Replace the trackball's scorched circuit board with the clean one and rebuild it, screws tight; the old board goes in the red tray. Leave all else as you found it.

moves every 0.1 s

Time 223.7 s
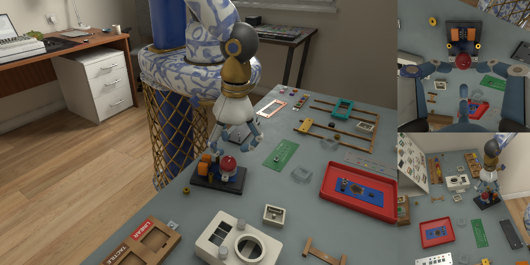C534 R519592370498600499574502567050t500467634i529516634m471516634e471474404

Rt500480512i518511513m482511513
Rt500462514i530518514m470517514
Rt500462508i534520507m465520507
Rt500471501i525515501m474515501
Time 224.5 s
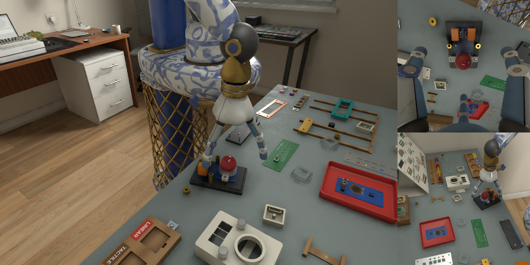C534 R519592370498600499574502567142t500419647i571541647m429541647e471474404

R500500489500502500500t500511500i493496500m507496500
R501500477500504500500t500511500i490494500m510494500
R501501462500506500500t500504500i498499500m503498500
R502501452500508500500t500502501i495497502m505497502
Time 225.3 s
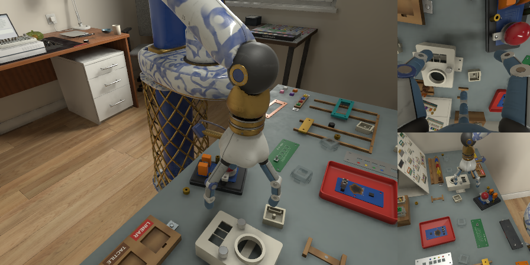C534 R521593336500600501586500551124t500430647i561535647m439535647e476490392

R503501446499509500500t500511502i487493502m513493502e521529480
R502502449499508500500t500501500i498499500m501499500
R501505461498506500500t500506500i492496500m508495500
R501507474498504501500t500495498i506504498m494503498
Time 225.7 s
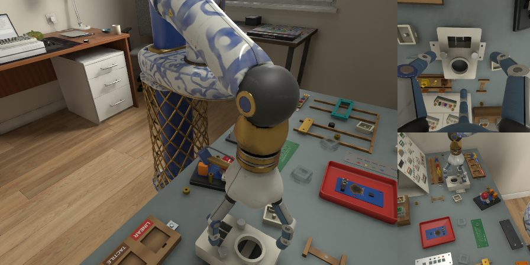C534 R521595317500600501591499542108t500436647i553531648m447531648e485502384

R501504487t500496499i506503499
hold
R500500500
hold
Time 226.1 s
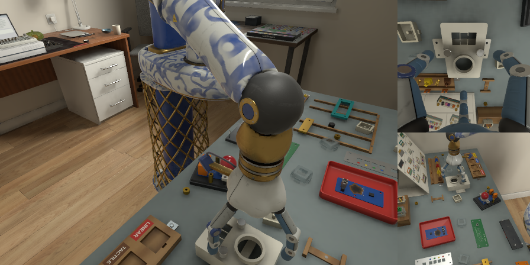C534 R522595315500600500591500541121t500431647i560534647m441534646e487504383

R500502500
R499509500
R499519500500500499500
R500526500
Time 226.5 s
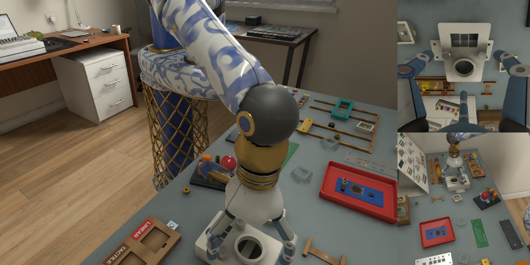C534 R521601315500600500591500541121t500431647i560534647m441534646e487507382

R500528500
R500523500
R500518500
R500509500
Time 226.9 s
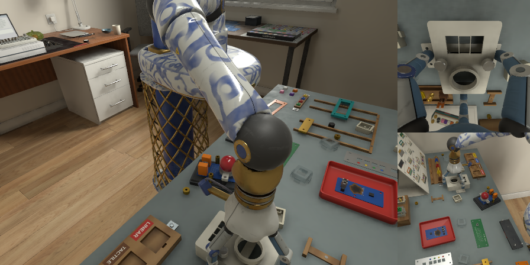C534 R522610315500600500591500541121t500431647i560534647m441534646e488513381

hold
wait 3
Rt500508500i496498500m505497500
hold
Rt500506500i496498500m505497500
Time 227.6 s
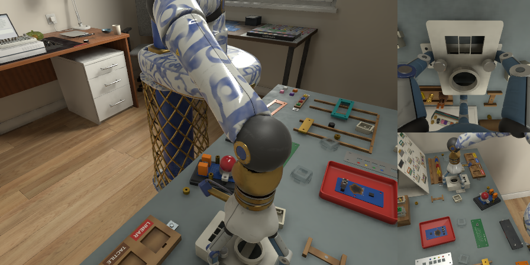C534 R522610315500600500591500541113t500437647i557533647m444532646e489513381

Rt500501500i496498500m505497500
Rt500496500i500501500m505497500
Rt500502501i492496501m508495501
Rt500511501i484490501m516491501
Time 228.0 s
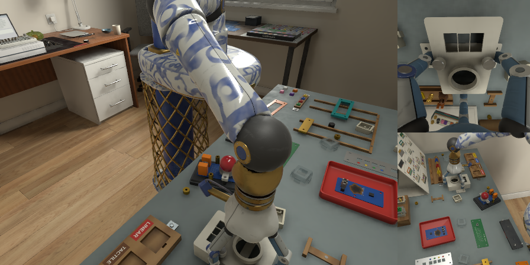C534 R522610315500600500591500541108t500436647i555532647m449529646e489513381

Rt500520500i474485499m524487498
hold
Ri477486498
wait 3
R500495500
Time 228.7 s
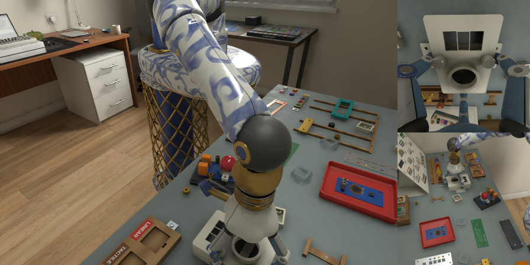C534 R522610315500600500591500541103t500438647i552531647m452528647e488513381

R500490500
R500483500
R500477501e496488502
R500469500e495484504
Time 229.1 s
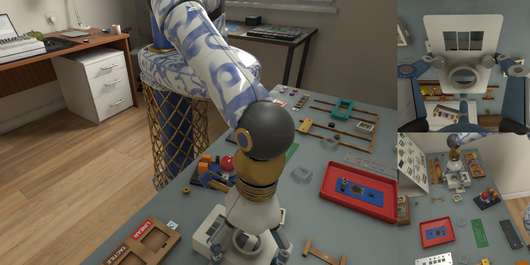C534 R522604315500600500591500541103t500438647i552531647m452528647e487509382

R499467500e497482504
R500472500e499484504
R500480502e498489503
R499486510501499500500
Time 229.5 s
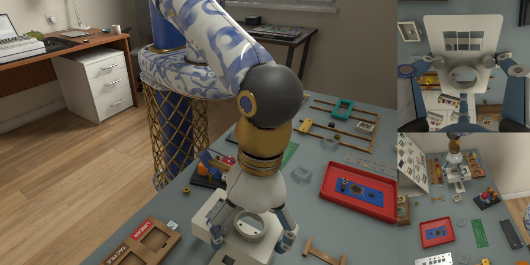C534 R522592315500600500591500541103t500438647i552531647m452528647e486503384

R498489521501497500500
R497494536500494500500
R496498548500492500500
R495499555501492500500e476472522
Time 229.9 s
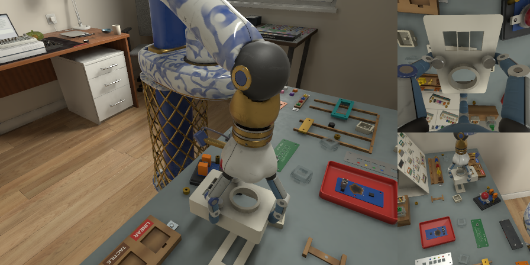C534 R520590329500600499588500548102t500438647i552531647m452528647e478492390

R496499556501491500500e479474522
R496499556501491500500e483475522
R496499555501491500500e487476522
R496500554502491500500e489478521
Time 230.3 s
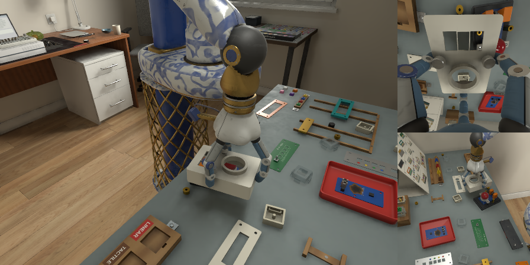C534 R518590352500600499581501559102t500438647i552531647m452528647e471481399

R496500551502492500500e492481519
R497502541501493500500e494486515
R498503528501495500500
R499502514i478485498
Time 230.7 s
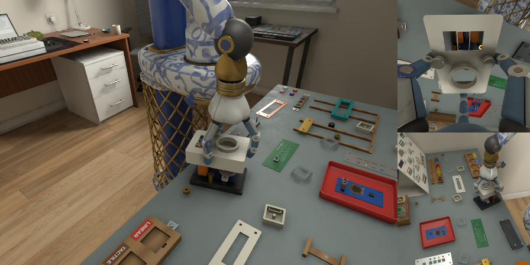C534 R517590369500600500575501567102t500438647i552531647m452528647e468474406

R500501504
hold
hold
R503507500
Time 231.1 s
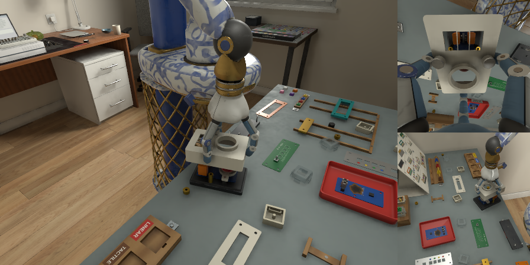C534 R517591370500600500574500567102t500438647i552531647m452528647e468474406

R506516500
R505522500
R501524500
R500524500500501500500
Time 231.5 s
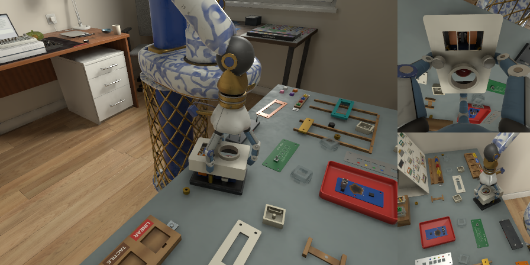C534 R518599370500600501574500567102t500438647i552531647m452527647e470479401

R500520500
R500515501e501511493
R499510501e500509495
R499508500e500506496
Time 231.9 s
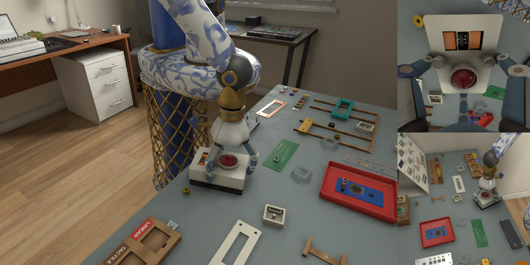C534 R518607370500600501575500566102t500438647i552531647m452527647e471484397

R500507500e502505496
Re501503498
R500501500
hold
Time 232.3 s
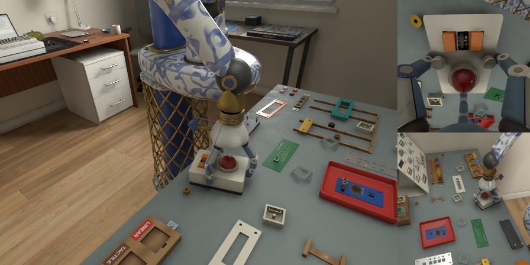C534 R518609370500600501575500566102t500438647i552531647m452527647e471485396

hold
Rt500513500i483488499m515491499
Rt500504500i494496500m505497500
Rt500499500i501500500m499500500
Rt500499500i501501500m499501500
Rt500499500i501501500m499501500
Rt500498500i501501500m498501500
Rt500495500i505502500m494504500
Ri506503500m492505500
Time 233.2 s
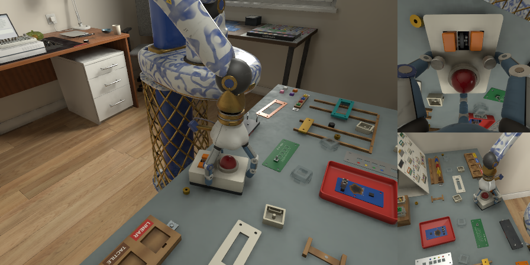C534 R518609370500600501575500566109t500435647i555533647m449529647e471485396

Rt500498500i504502500
Ri501500500
Rt500501500i498499500
hold
hold
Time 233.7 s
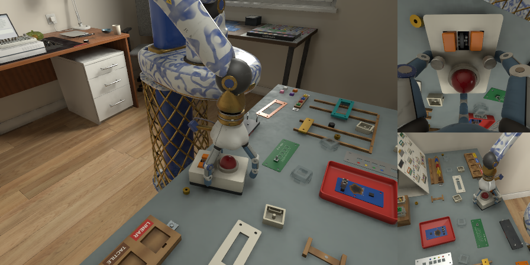C534 R518609370500600501575500566118t500433647i558534647m442533647e471485396

R500493500
R500486500
R500479500
R500476500
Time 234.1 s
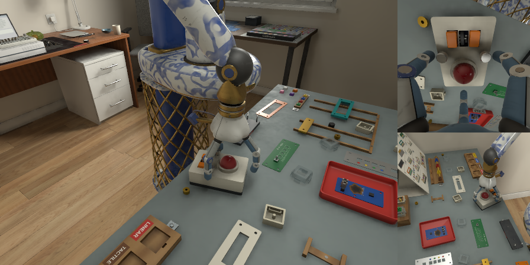C534 R518602370500600501575500566118t500433647i558534647m442533647e471481399

R500478500
R500484500
R500492500
hold
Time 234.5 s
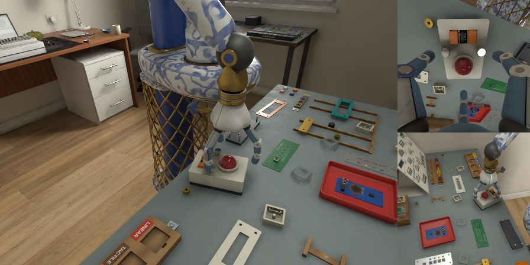C534 R518596370500600501575500566118t500433647i558534647m442533647e471477402

hold
R500498500t500503500i499499500m502499500
R500496500t500508500i494496500m507496500
R499495500t500511500i491494500m510494500
R499496499500501500500t500510500i491494500m510494500
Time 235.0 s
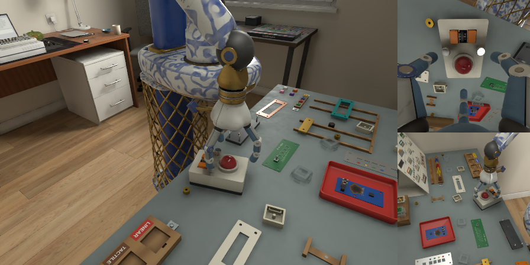C534 R518595370500600501575500566109t500438647i555532647m446531647e470476403

R498496498500503500500i491495500m510494500
R497496498500504500500t500504500i490495500m510494500e496499503
R496497498500504500500t500504500i490494500m510494500e496500503
R496498498500504500500t500506500i490494500m510494500e498500502
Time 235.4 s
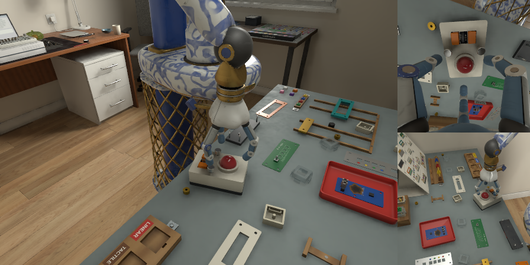C534 R517594370500600501578500563085t500446647i543525647m458524647e469476404

R497499498500504500500t500508500i490494500m510494500e499499501
R497499498500504500500t500510500i489494500m511494500e499499501
R496500498500504500500t500512500i489494500m511494500e499500501
R496500498500504500500t500512500i489494500m511494500e499500501
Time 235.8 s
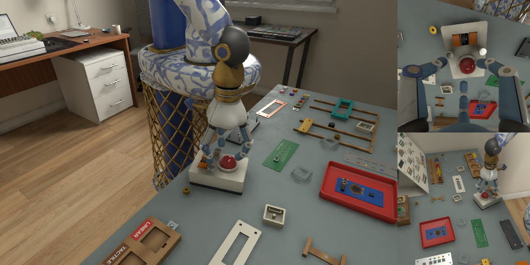C534 R516594369500600501582500558057t500458647i530517647m472516647e469475405

R496500498499504500500t500512500i489493500m511494500e499500501
R496500498499504500500t500513500i490494500m505497500
R496500498500504500500t500513500i494497500m505497500
R497500498500504500500t500504500i497499499m503498499
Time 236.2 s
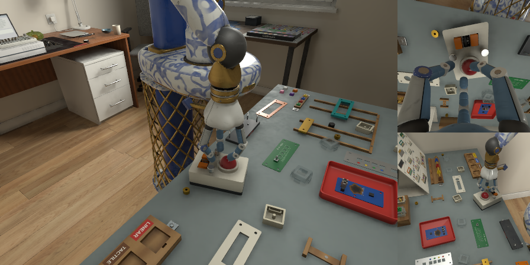C534 R514594368500600500585500553030t500474647i519511647m481511647e468475405

R497500498500504500500t500504498i492495497m509495497
R496500498500504500500t500503500i499499500m501499500
R496500498500504500500t500504499i497498499m503498499
R497500498500504500500t500509497i492495495m508495496
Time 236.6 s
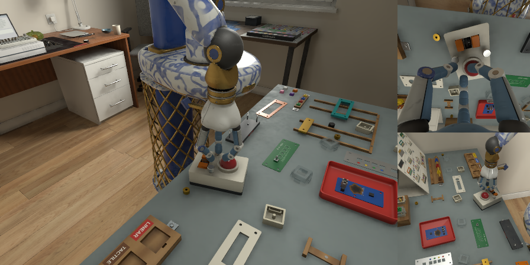C534 R512594367500600500588500548021t500479646i515509646m485508646e468475406

R497499498500504500500t500501501i502501501m498501501
R496499498500504500500t500500502
R496500498500504500500t500497502i506504503
R497500498500504500500
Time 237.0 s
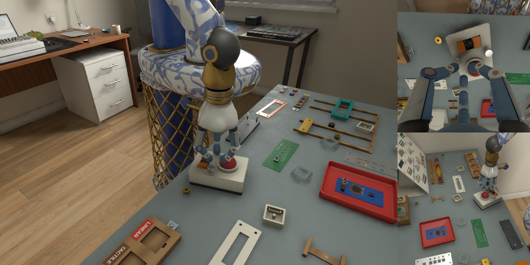C534 R511594366500600500591500543021t500481647i516509647m484509646e467475406

R497500498500504500500
R496500498500504500500
R496500498500504500500
R496500498500504500500
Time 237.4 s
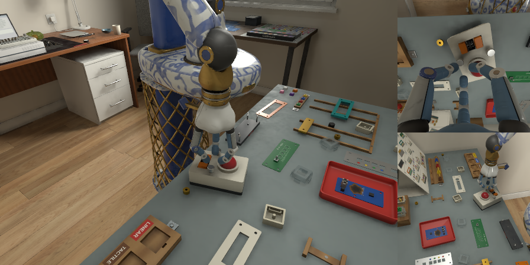C534 R509594365500600500593500537023t500480647i517510647m483509647e467475406

R496500498500503500500
R497500498500503500500
R498500498500503501500
R498500499500503501500
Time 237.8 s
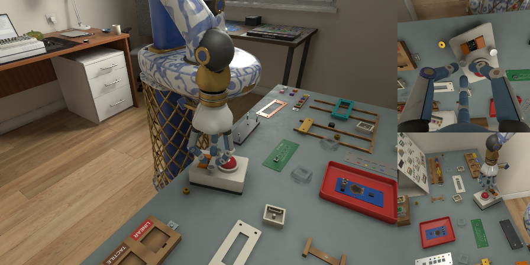C534 R508594364500600500595500533023t500480647i517510647m483509647e467475406

hold
hold
hold
R500509500
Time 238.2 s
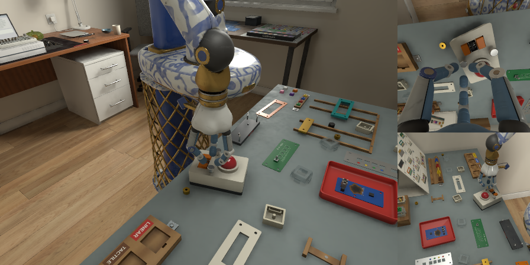C534 R508594364500600500595500531023t500480647i517510647m483509647e467475406

R499518500
R499519500
R500514500e497510494
R500508500e497507497
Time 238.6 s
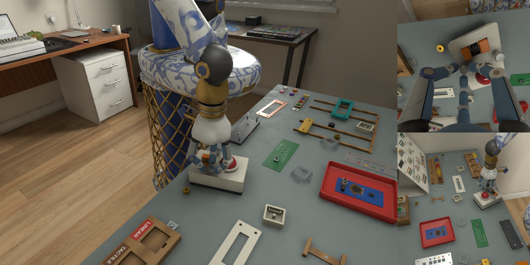C534 R508601364500600500595500531023t500480647i517510647m483509647e467479403

R500503500e499502499
hold
hold
Rt500503500i498498500m503499500
Rt500505500i496497500m505497500
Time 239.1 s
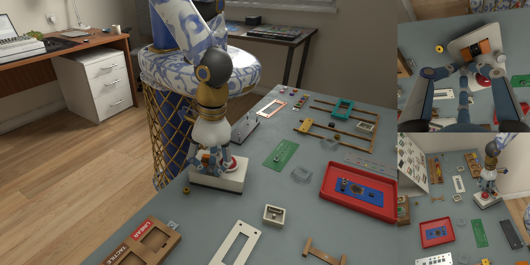C534 R508602364500600500595500531022t500481647i516510647m484509647e467480402

Rt500505500i496497500
Rt500505500i495497500m505497500
Rt500501499i498499499m502499499
Rt500505497i492496496m508496496
Rt500510495i487493492m514492492
Rt500513493i483491489m517490489
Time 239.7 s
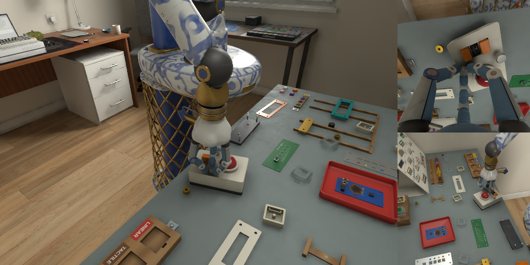C534 R508602364500600500595500531012t500486646i513507646m488507647e467480402

R500499500500504499500i484491490
R500499500499525500500t500512494
R500499500499548501500
R500499500500559501500e517488498
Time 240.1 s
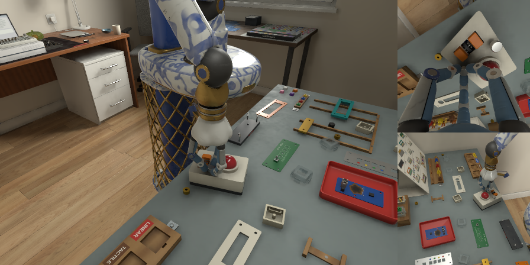C534 R508602364500600500600500497012t500486646i513507646m488507646e470477402

R500499500500562500500
R500499500500562500500
R500499500500562501500
R500500500500561501500e520491498
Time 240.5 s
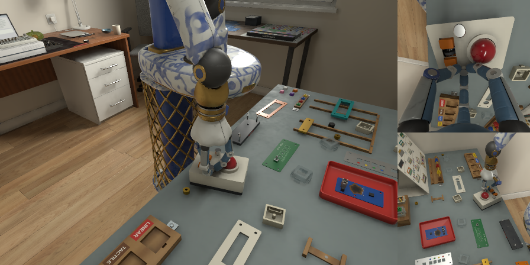C534 R508602364500600500551500414012t500486646i513506646m489507646e479473401

R500499500500562501500
R500499500500562501500
R500499500500562501500
R500499500499562501500i483493491m515490490e521493500
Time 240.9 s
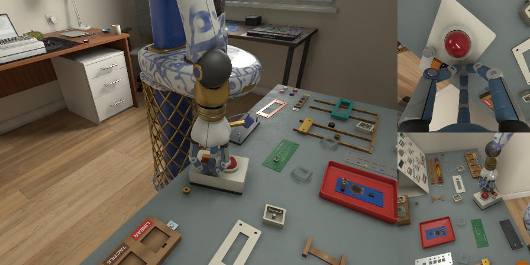C534 R508602364500600500464500407012t500486646i513506646m489507646e488469401

R500499500499561501500
R500499500500561501500
R500499499500561500500
R500499499500561500500
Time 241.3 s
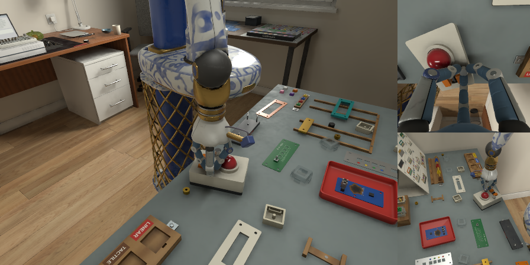C534 R508602364501600500404501471012t500486646i512507646m488507646e497467400

R500499499500561501500
R500499500500561501500e520498500
R500499500500562501500
R499499500500561501500
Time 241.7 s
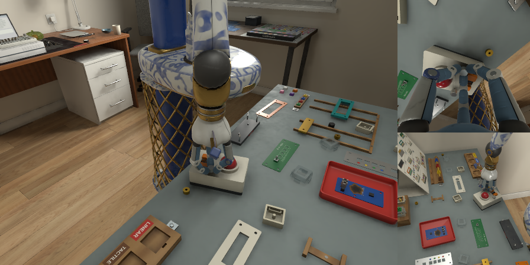C534 R508602364501600500417500556012t500486646i512507646m487507646e505466400

R500499499500558501500
R500499499500537501500e511499500
hold
hold
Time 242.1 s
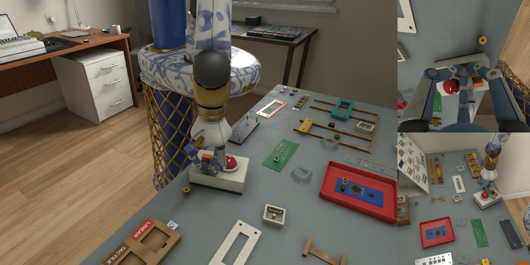C534 R508602364500600500450500586012t500486646i512508646m487507647e510466400

hold
Rt500506498i492495496m509495496
Rt500499500i499500500m501500500
Ri501500500m499500500
Rt500498499i501501499m499500499
R500500500500500500500t500498499i502501499m499501499
Rt500498500m499501499
Ri502501500
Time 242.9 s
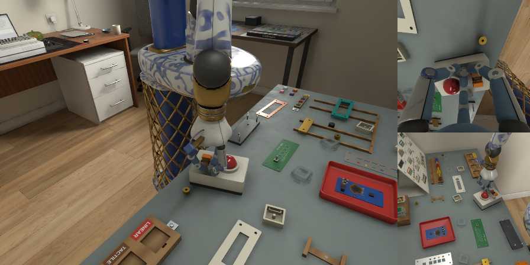C534 R508602364500600500449500586018t500483646i514509646m484509647e510466400

hold
R500499501500486500500m499500500
R500497501500462500500t500499500i501500500
R500496500500445499500
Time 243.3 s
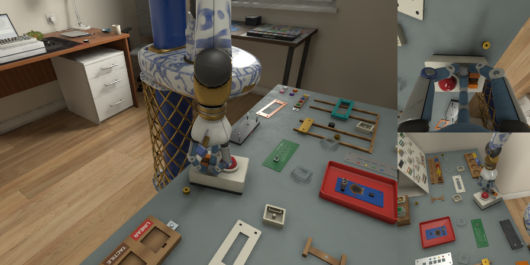C534 R508601364500600500423500564020t500482646i515510646m484509647e508466401

R500498500500439499500
R500499500500438499500m500501500e478501501
R500500500500439500500t500499501
R500500500500439500500i501500501
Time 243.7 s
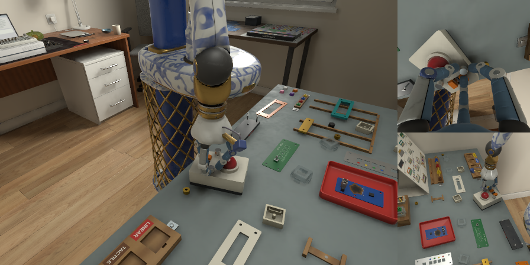C534 R508601364500600500402500479021t500481646i516510646m484510647e500466401

R500500500501439499500e476504500
R500500500501439499500
R500500500500439499500
R501500500500438499500e476506501
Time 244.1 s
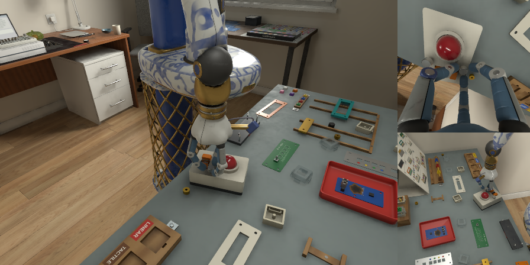C534 R508601364500600500456500410022t500481647i517510647m484510647e492467401

R500500500500438499500
R500500500500439499500
R501500500500439500500e477510501
R501500500500439500500
